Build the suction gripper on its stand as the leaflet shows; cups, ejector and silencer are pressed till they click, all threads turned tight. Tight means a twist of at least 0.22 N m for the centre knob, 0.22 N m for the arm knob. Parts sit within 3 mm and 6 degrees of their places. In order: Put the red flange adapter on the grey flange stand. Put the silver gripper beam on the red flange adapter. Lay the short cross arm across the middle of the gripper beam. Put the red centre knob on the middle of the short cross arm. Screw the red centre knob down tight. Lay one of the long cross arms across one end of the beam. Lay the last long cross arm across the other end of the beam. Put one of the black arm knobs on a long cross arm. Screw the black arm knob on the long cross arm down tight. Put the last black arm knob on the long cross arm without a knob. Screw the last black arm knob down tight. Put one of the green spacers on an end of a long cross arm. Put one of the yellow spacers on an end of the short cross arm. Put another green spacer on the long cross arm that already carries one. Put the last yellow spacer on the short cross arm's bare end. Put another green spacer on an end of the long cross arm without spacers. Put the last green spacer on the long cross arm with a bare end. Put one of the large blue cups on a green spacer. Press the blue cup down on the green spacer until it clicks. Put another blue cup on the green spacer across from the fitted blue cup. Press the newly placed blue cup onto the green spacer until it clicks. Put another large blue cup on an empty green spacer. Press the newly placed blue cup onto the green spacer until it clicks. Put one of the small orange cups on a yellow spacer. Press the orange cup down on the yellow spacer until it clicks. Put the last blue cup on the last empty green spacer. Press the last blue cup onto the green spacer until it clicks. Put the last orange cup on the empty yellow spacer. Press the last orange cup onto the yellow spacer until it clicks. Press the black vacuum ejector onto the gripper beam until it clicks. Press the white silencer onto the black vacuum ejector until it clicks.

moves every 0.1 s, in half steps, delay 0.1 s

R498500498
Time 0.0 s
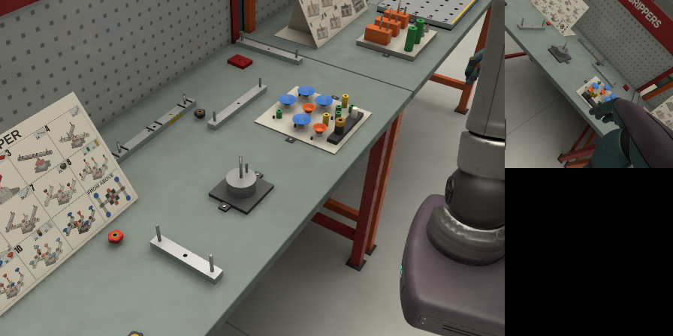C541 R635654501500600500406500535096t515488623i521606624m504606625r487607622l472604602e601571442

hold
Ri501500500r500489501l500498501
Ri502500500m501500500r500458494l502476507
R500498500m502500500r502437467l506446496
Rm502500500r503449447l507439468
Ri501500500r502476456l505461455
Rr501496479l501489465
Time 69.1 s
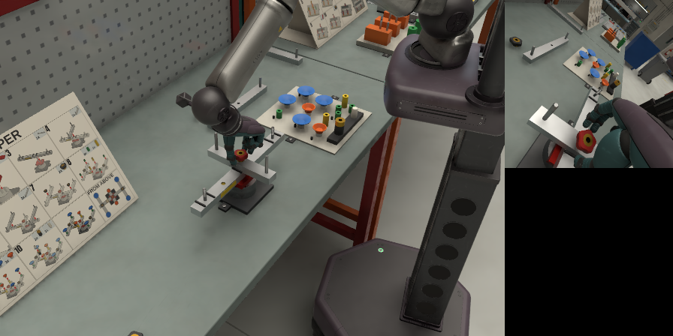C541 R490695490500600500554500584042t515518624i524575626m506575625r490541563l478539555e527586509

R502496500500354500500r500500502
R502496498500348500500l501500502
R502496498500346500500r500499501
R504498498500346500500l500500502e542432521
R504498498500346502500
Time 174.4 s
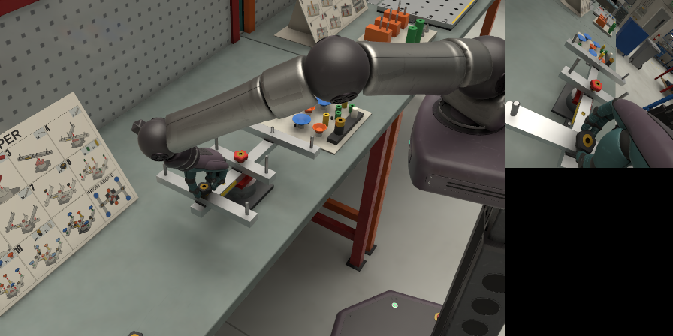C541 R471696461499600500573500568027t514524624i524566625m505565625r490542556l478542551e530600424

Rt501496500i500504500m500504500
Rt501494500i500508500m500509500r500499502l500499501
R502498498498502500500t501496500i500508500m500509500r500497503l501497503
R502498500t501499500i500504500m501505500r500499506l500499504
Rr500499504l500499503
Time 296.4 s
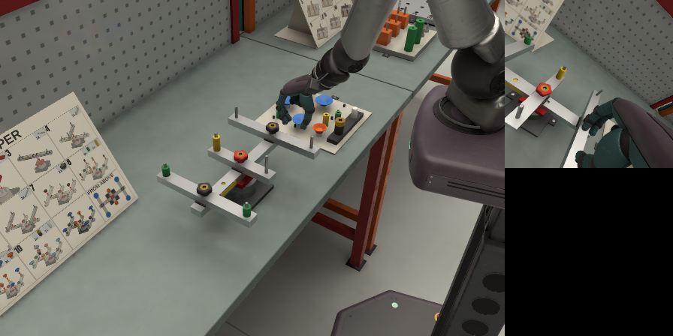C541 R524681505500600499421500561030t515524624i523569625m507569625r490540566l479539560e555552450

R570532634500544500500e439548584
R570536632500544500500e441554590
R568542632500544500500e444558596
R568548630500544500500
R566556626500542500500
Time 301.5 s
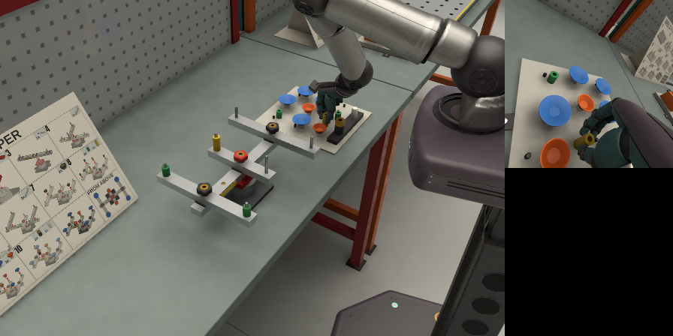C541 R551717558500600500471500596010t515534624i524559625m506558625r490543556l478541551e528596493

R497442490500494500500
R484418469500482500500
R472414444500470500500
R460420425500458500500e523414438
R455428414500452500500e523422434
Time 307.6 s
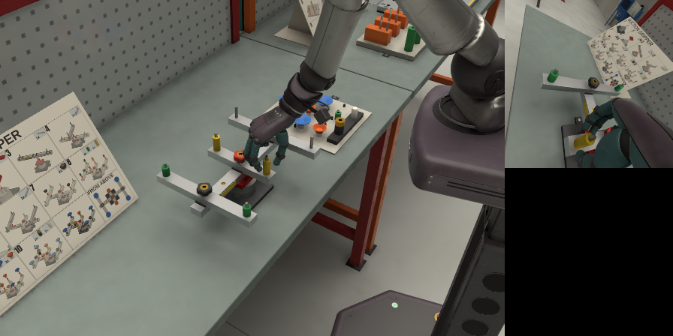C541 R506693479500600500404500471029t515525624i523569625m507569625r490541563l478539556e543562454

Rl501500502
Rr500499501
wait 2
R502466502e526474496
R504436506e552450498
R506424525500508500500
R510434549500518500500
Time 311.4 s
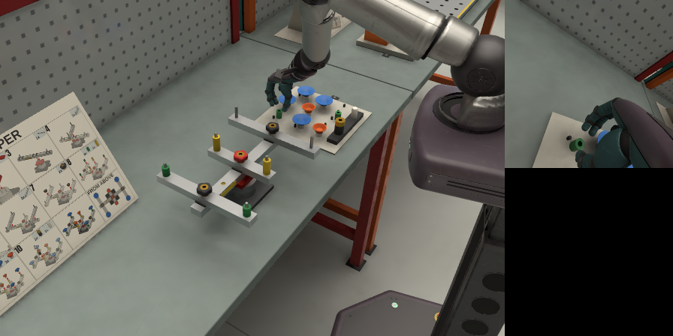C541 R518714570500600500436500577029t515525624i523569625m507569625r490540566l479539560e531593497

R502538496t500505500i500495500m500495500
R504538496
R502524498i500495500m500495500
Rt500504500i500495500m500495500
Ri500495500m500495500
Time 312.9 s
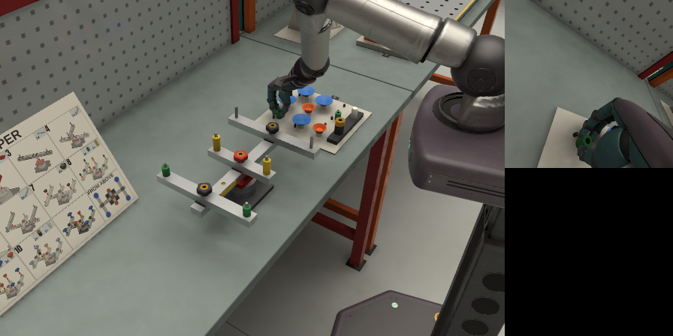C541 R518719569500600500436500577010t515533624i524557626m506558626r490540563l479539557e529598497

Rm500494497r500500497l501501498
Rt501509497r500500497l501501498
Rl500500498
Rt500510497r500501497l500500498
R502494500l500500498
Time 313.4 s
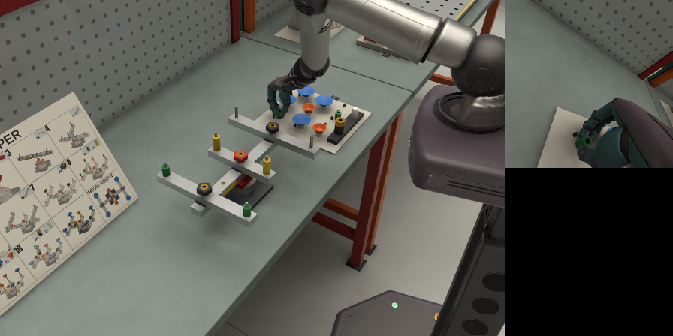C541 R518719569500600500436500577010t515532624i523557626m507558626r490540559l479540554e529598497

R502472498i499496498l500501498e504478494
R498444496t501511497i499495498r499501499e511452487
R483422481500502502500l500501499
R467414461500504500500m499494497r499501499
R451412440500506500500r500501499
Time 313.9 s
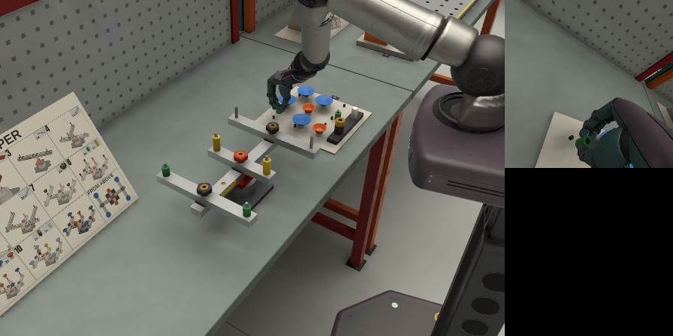C541 R517715569500600500436500577010t515533624i523557625m507558626r490541557l479541552e530592496

R438412427500508500500
R430414418500510500500t501512497r500501499
R426416414500510500500
R427420412498510500500m500494497
R425424412498508500500
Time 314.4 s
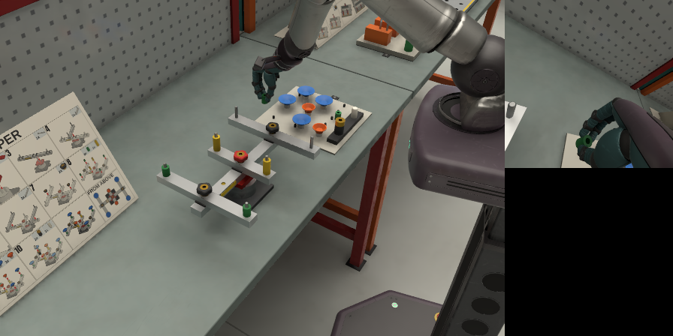C541 R505696555500600500441500581009t515533624i523557625m506558625r490543556l478542551e535574483

R423430412500508500500
R424438414500508500500
R438466427500508500500
R456496446
R478512470
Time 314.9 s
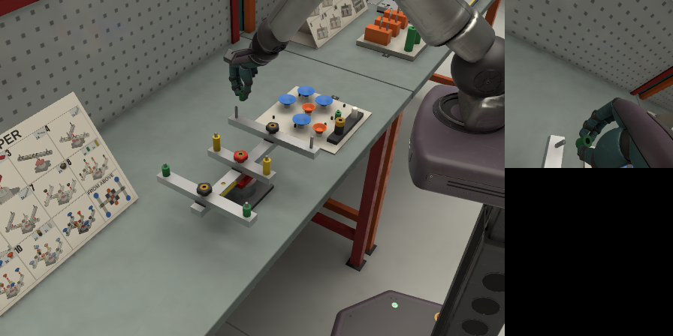C541 R490683539499600500446500584009t515533624i523557625m506558625r490543556l478542551e543563475

hold
hold
hold
hold
R502504500
R502510500
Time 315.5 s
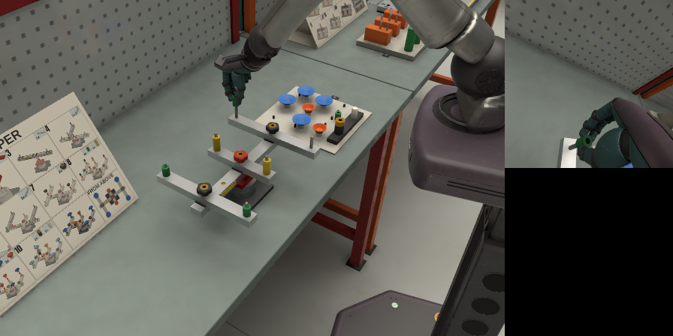C541 R487685535500600500447500585009t515533624i523557625m506558625r490543556l478542551e541564472

R502514500
R502514498
R502510498
hold
R504502500
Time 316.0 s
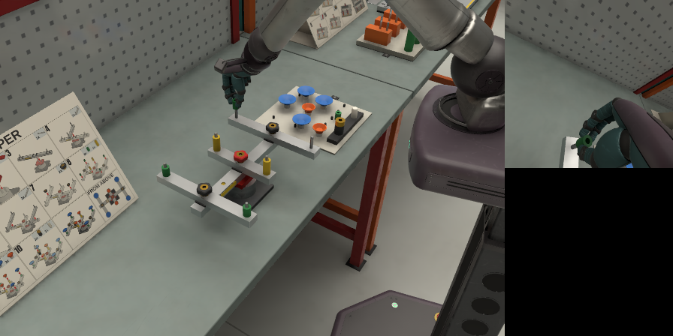C541 R487687535500600500447500585009t515533624i523557625m506558625r490543556l478542551e539566471

hold
hold
Rt500511497
hold
hold
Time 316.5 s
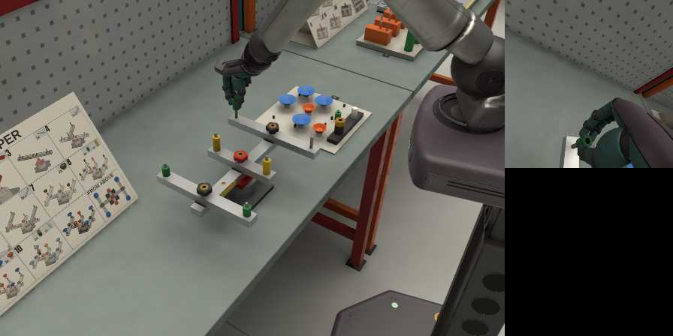C541 R487688535500600500447500585009t515533624i523557625m506558625r490543556l478542551e539566471

hold
hold
hold
R504516502
R504532502
R502542500
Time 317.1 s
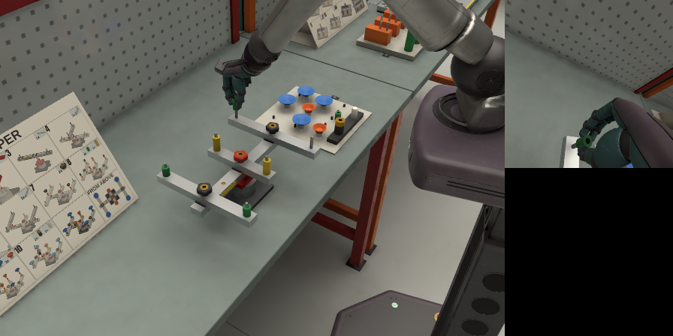C541 R487688535500600500447500585009t515533624i523557625m506558625r490543556l478542551e538567471

R502540500t500509498i499496499m500495499
R504528500500502500500t500503499i500499499m500498499
Rt500499500i500501500m500501500
Rt500497500i500503500m500503499
Rt500495500i500505500m500505500
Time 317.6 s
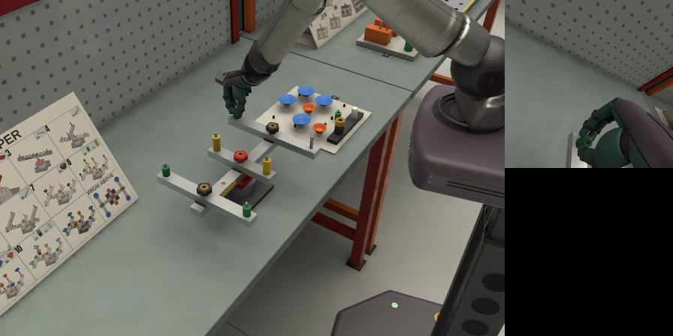C541 R487695535500600500447500585011t514532624i524557625m506559626r490543556l478542551e533573468

Rt500491500i500512500m500510500r500500503l500499502
Rt501495500i500509500m500508500r500499503l501498505
Rm500504500r500498507l500499504
Ri500501500r500499503
Rr500500502l501498503
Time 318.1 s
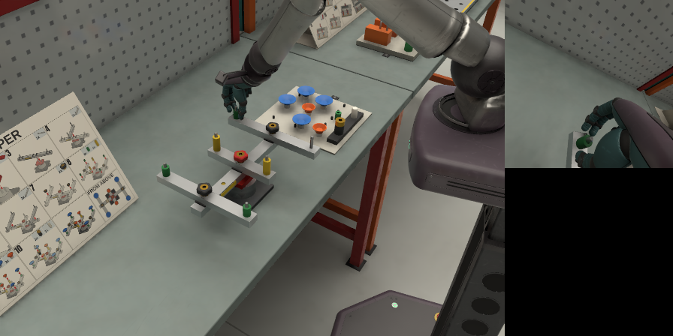C541 R487695535500600500447500585029t515525625i523568625m506569625r490541560l479540555e533573468

Rr500500502l501498503
Rl501499503
Rr500500502
Rr500500502
Rr500500502
Rl500500501
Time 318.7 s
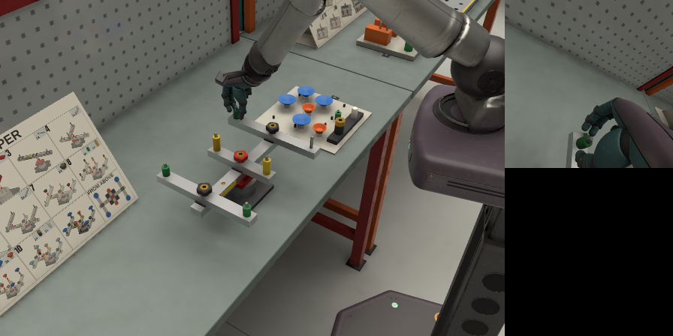C541 R487695535500600500447500585029t515525625i523569625m506568625r490541564l479539559e533573468

Rr500499501
R502494500
R504470502
R510446505500502500500
R537440517500512500500
R568452527500522500500
R599476542500534500500
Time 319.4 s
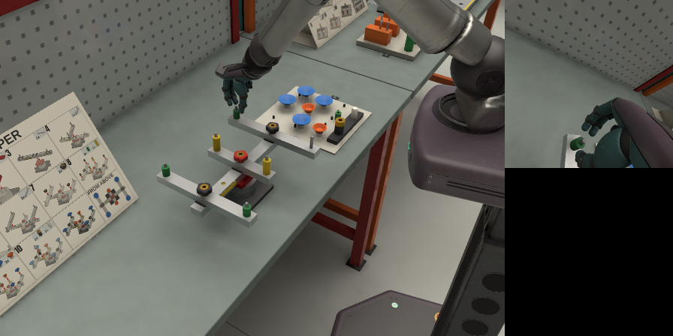C541 R488689536500600500449500586029t515525625i523569625m506568625r490540566l479539560e537568470

R620498550500542500500
R630514554500546500500
R634524557500546500500
R634532557500546500500
R636536557500546500500
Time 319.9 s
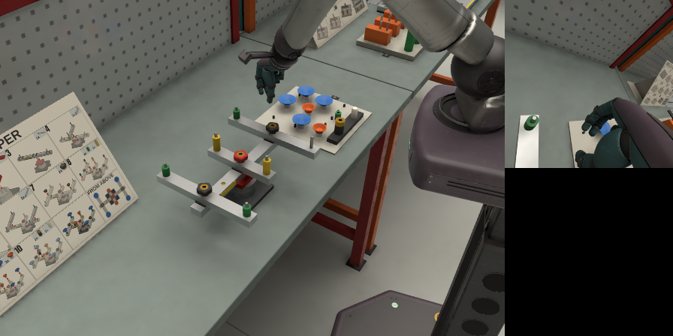C541 R510688545500600500473500596029t515525625i523569625m506568625r490540566l479539560e538567468

R634542557500546500500
R634544557500546500500
R630550554500546500500
R630554554500546500500e472564556
R626560552500544500500
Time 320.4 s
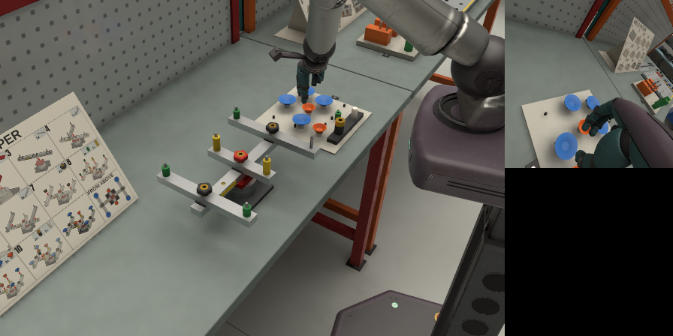C541 R533696555499600500501500600029t515525625i523569625m506568625r490540566l479539560e533575475

R622566550500542498500
R607572544500536498500
R586574535500530500500
R556556522
hold
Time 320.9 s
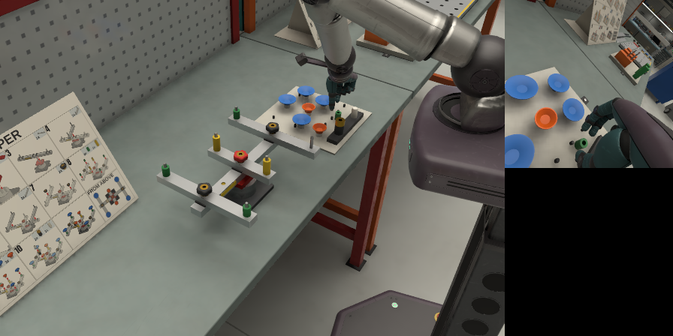C541 R556708565500600499529501596029t515525625i523569625m506568625r490540566l479539560e529590488

R514512503502504500500
hold
hold
hold
hold
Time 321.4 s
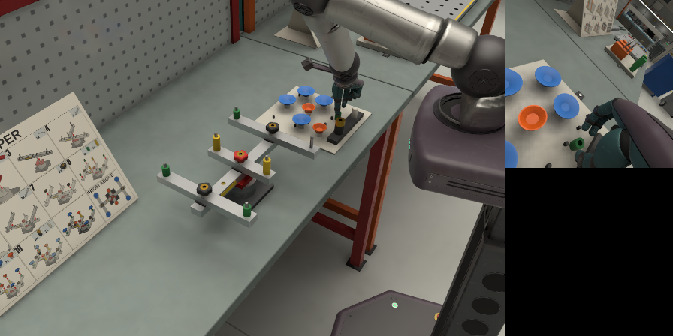C541 R562714567499600500535500594029t515525625i523569625m506568625r490540566l479539560e527595490

hold
R500498500
hold
hold
R500500498
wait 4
R502520500
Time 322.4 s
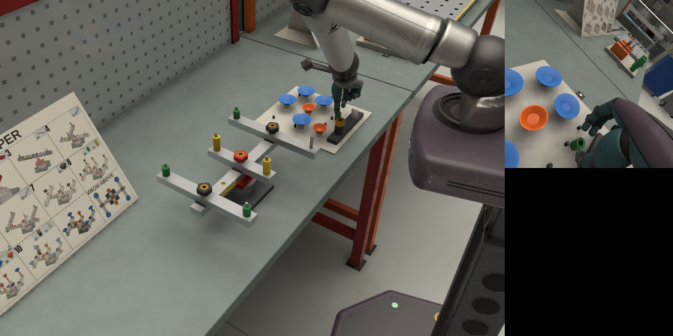C541 R561714567500600500535500594029t515525625i523569625m506568625r490540566l479539560e527595490

R504538500t500506500i500495500m500495500
R504538500
Ri500495500m500495500
Rt500505500i500495500m500494500
Rt500505500i500495500m500495500
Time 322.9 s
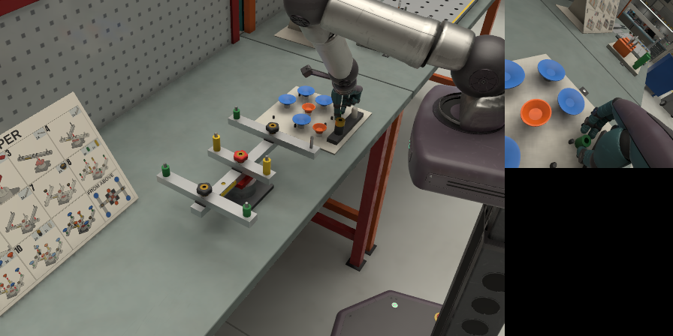C541 R562719567500600500535500594018t515530625i524563625m506563626r490540566l479539560e526601490

Ri500495500m500494500
Rt499500500m500499500
Rt500505498i500498499m500498498
Rt501510497i499497499m500496498r500501498l500501498
Rt502514495i499496498m500495497r500500497l501500497
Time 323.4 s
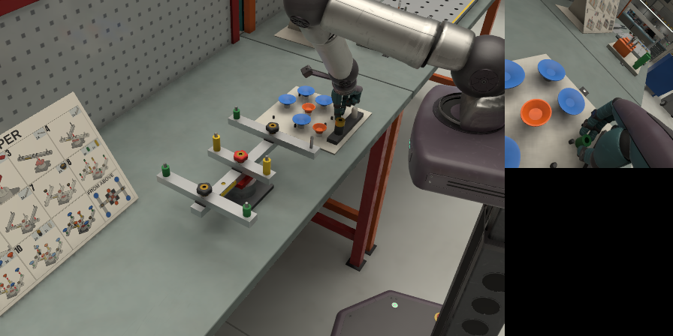C541 R562719567500600500535500594012t515532625i524559626m506559626r490540566l479539560e526601490

Rt501512496i499495498r500500497l501500497
Rt501511497i499494498m499494498r500500497l501501497
Rr500500497l501500497
Rr500500497l500500498
Rr500500497l500500498
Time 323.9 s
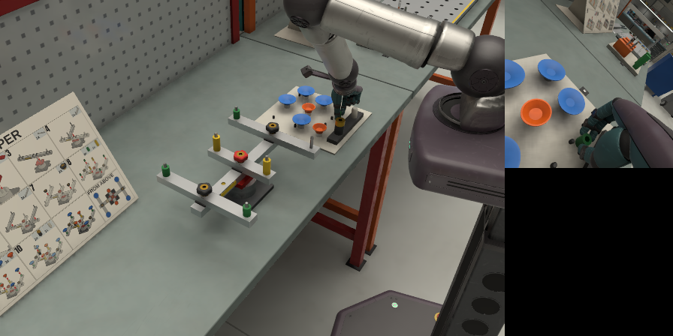C541 R562719567500600500535500594010t515534624i524560625m506559625r490540561l479539555e526601490

hold
Rr500501497l500501498
R502494498
R500470496
R497442490r499501499l500501499
R487418467
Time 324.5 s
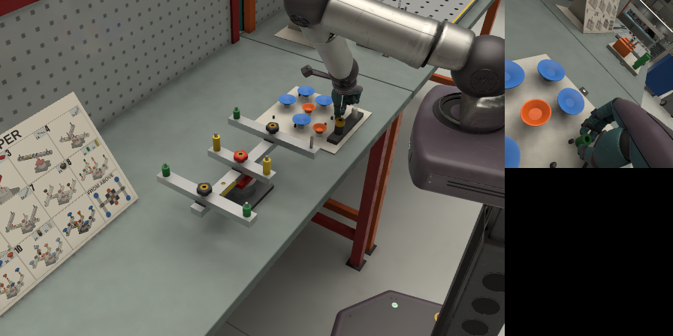C541 R562718566500600500535500594010t515534624i524560625m506558625r490541557l479540552e526600490

R479408440
R467410415r500502499l500501499
R462416401
R458424392
R457428388
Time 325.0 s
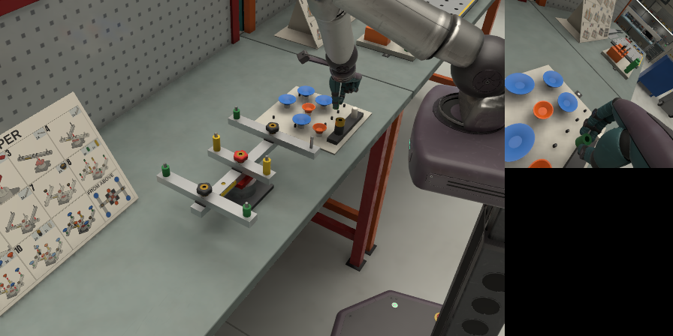C541 R557702555499600501535500594010t515534624i524560625m506558625r490543556l478542551e530581478

R455432384
R453436382e566416399
R453442380498500500500e574422405
R453446382
R453450380
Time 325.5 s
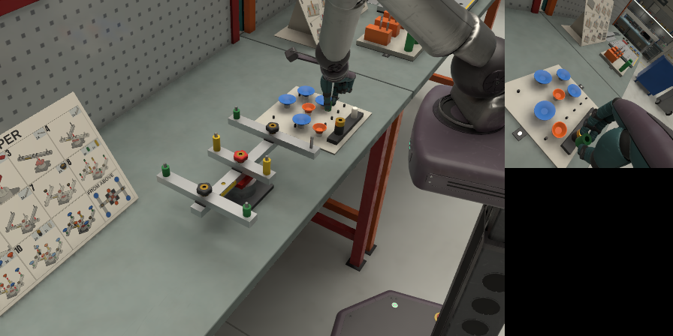C541 R547688533499600501535500594010t515534624i524560625m506558625r490543556l478542551e540564455

R451456378
R451468378
R453482384
R465508411
R479530440
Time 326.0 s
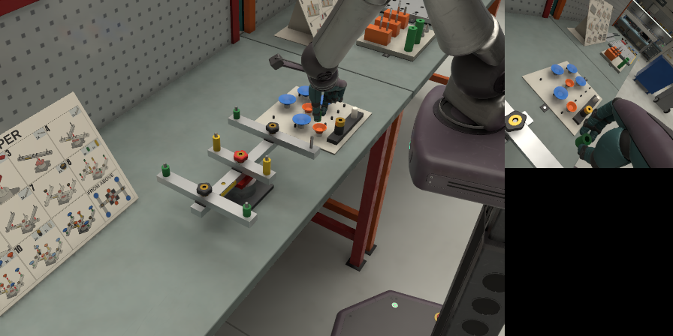C541 R537680509499600500535500594010t515534624i524560625m506558625r490543556l478542551e554555440

R490532469
hold
R500508496
hold
hold
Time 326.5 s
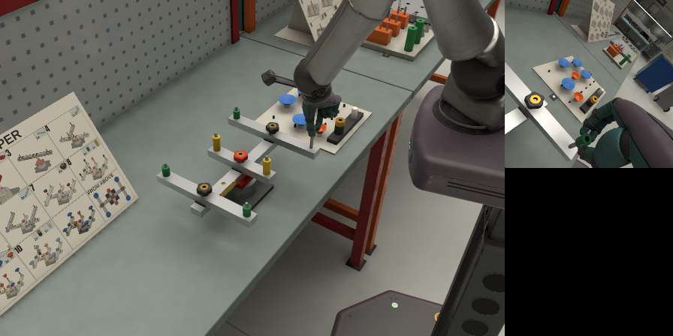C541 R534685501500600500535500594010t515534624i524560625m506558625r490543556l478542551e553558435

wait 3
R502498504
hold
hold
Rt500511497i499493498m501495498
hold
R504500500
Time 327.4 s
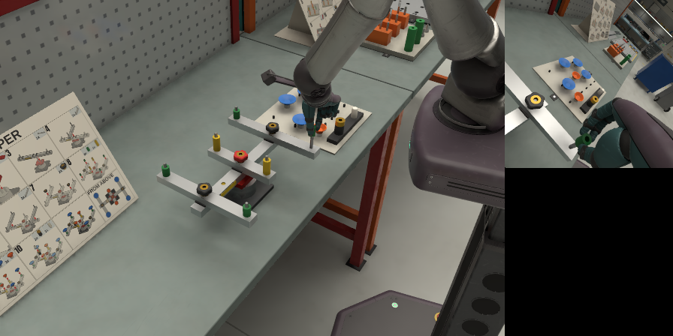C541 R534685501500600500535500594010t515534624i524560625m506558625r490543556l478542551e552558435

hold
hold
R506502500
R506506500e496502506
R506510500
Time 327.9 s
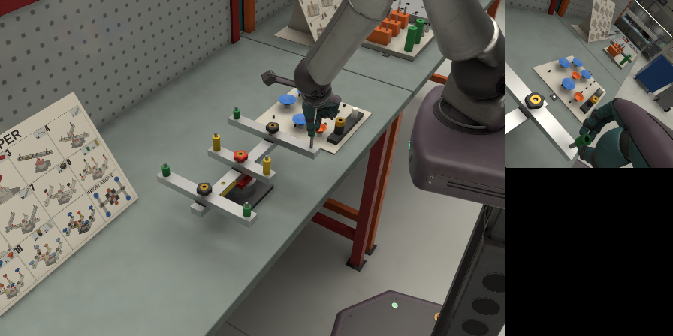C541 R534685501500600500535500594010t514534624i524559625m507559626r490543556l478542551e552558435

R504512500
R504512502t502511497
R502510502
hold
hold
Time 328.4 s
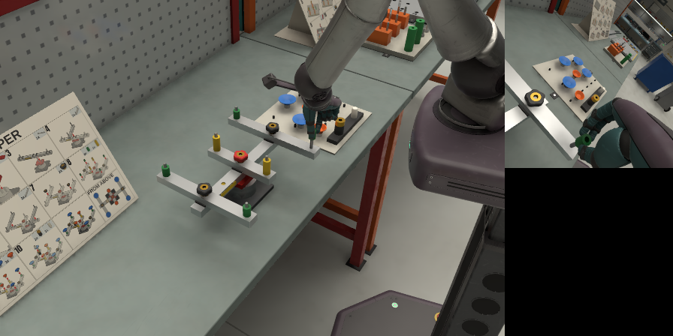C541 R534687501500600500535500594010t515534624i524559625m507558626r490543556l478542551e551560436

hold
R504500500
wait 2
Rt503512497i498494498
R502502502
R502516502
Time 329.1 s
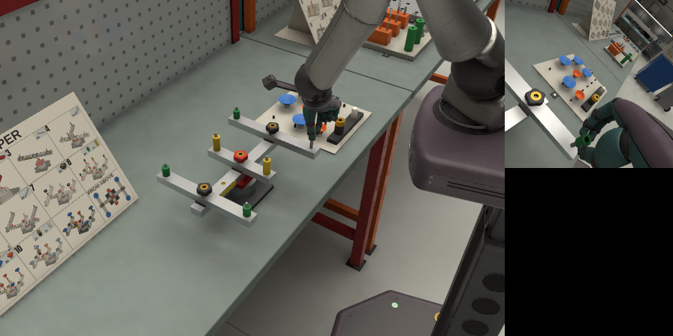C541 R534688501500600500535500594010t516534625i524559625m507558625r490543556l478542551e550560435

R502532500
R502540500
R502540500t501509497i499495498m499497498
R502528502t500503499i500498499m500499499
R504516502t500499500i500501500m500501500
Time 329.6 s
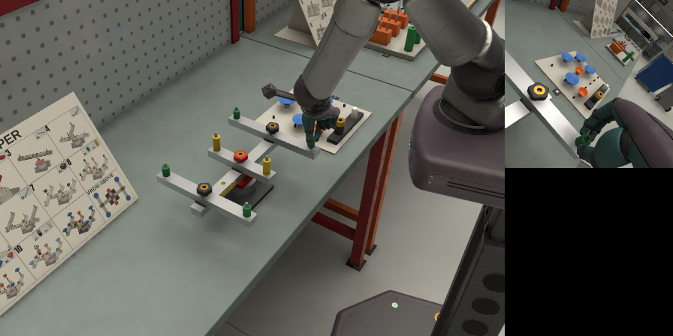C541 R534694501500600500535500594010t516534625i523560625m506559625r490543556l478542551e546565434

Rt500497500i500503500m501503500
Rt500495500i500505500m500505500
Rt500491500i500510500m500511500r500498504l500498504
Rt499494500i500506500m500508500r500499503l500499503
Rm500504500r500498507l501498506
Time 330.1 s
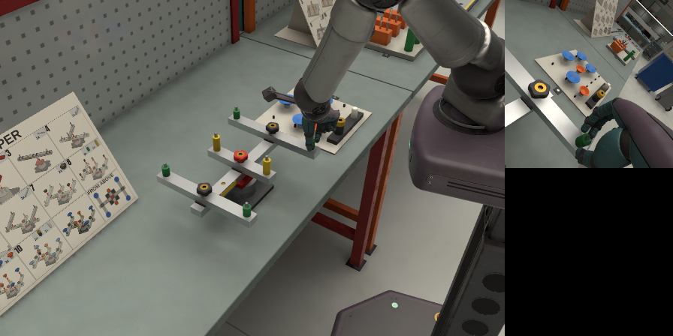C541 R534695501500600500535500594026t516526625i524568625m507567625r490542558l478541553e544567434

Rr500500504l501500503
Rr500500504l500500503
Rr500500502l500500502
Rt500501500r500500502
hold
Rr500499501l501500501
Rr500499501
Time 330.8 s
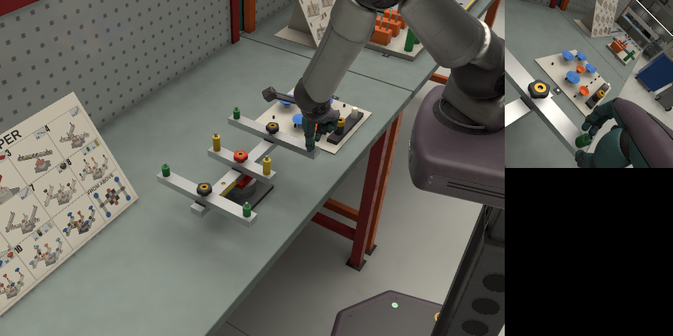C541 R534695501500600500535500594028t515525625i524569625m507569625r490540565l479540559e544567434

hold
Rr500500501l500499501
R502494500r500500501
R502470502
R501444510
R497438538500498500500
R494450574500494500500t500494500i500505500m499505500
R489474610500490500500t500482500i500517500m499517500
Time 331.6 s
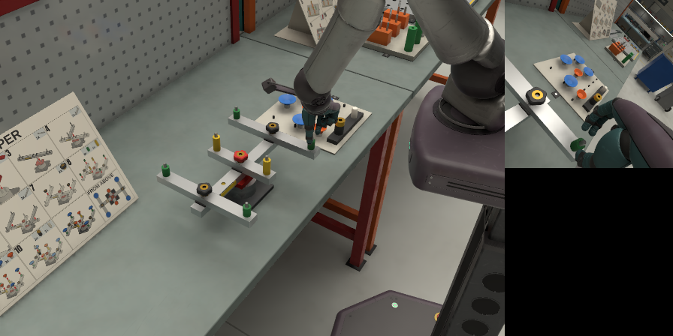C541 R534689503500600500535500594028t515525625i524569625m507569625r490540566l479539560e549562436

R488494631500488500500t500482500i500518500m500518500
R487510641500484500500m500513500
R487520645500482500500
R486528647502478500500i500501500
R486532647502474500500
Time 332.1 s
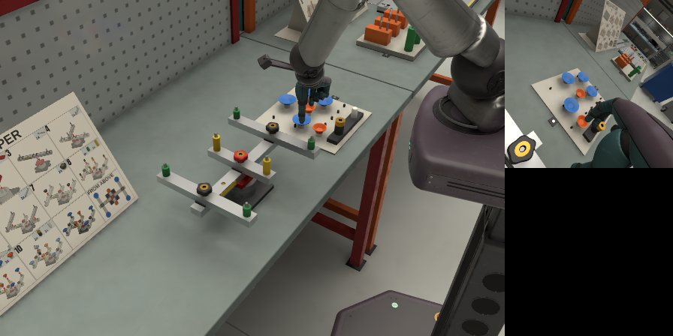C541 R531687527500600499526501596065t515507625i524587625m506587625r490540566l479539560e542563452

R487536645502470502500
R487540643500466502500
R487546641500462502500
R487550639500458502500
R488552629502452502500
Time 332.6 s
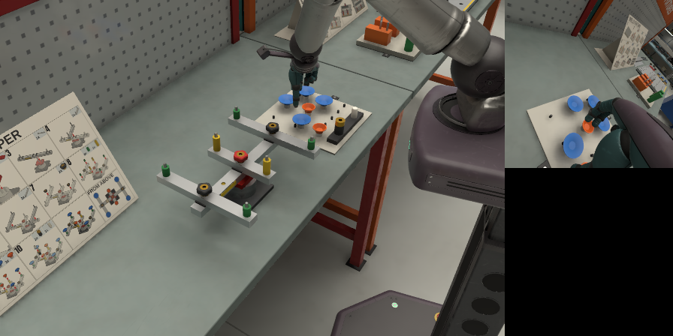C541 R528694552500600499509500600066t515506625i524587625m506587625r490540566l479539560e535572475

R489552617502450502500e499564612
R490552600502448502500e502566600
R492554582500450502500e505566589
R493556562500456502500
R495558542500464502500
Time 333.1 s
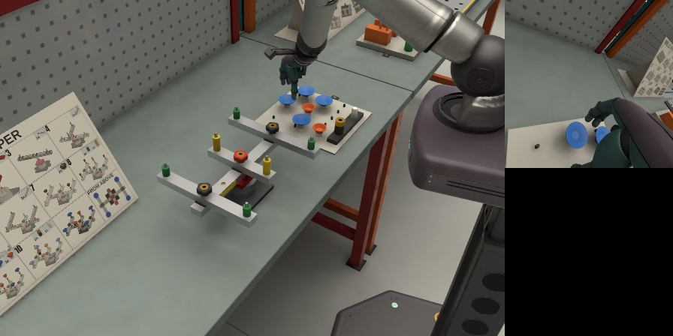C541 R525705578500600500474500597066t515506625i524587625m506587625r490540566l479539560e536584498

R496542522500476502500
R499524510
hold
hold
hold
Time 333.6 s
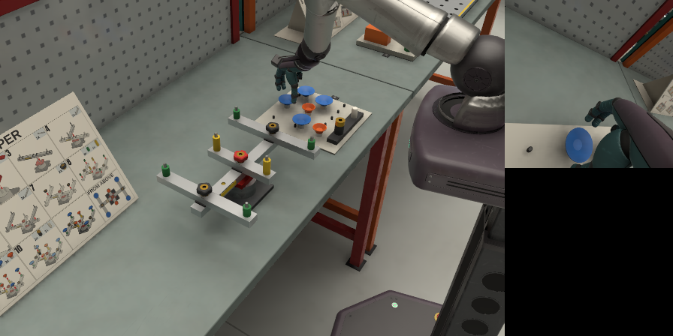C541 R524712584500600499459500591066t515506625i524587625m506587625r490540566l479539560e535592505

hold
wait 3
R500498496
hold
hold
hold
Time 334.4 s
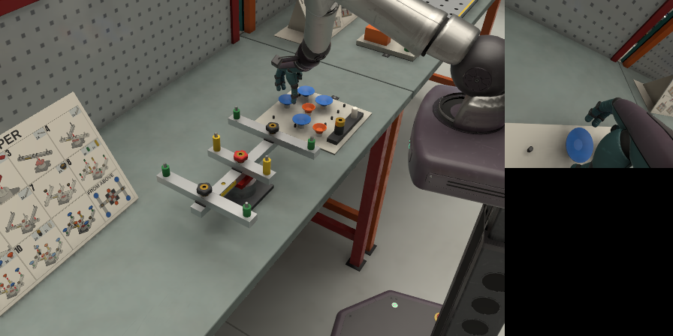C541 R524712583499600500458500591066t515506625i524587625m506587625r490540566l479539560e535592505

hold
R502518500
R504536500
R504550500
R502548498
R502534498
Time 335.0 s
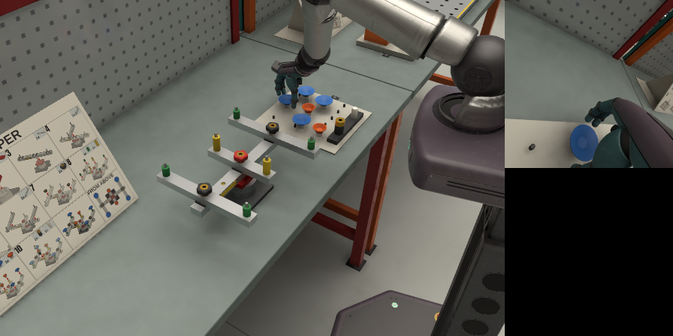C541 R525718584499600499459500591066t515506625i524587625m506587625r490540566l479539560e534597505

hold
hold
Rt500503500i500495500m500495500
hold
Rt500504500m500495500
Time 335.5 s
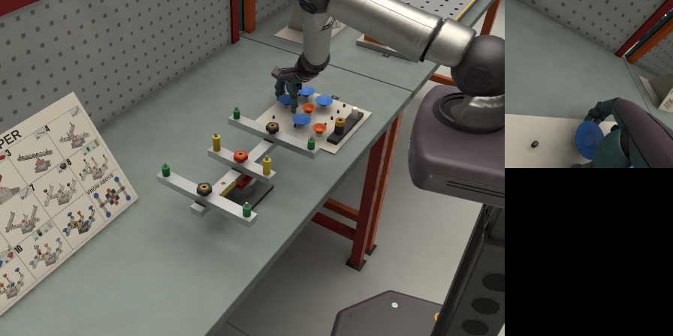C541 R525721583499600500459500591062t515508625i524585625m506585625r490540566l479539560e532601505

Rt500503500i500495500m500495500
Rt500503500i500495500m500495500
Rt500503500i500495500m500495500
Rt500504500i500495500m500495500
Ri500495500m500495500
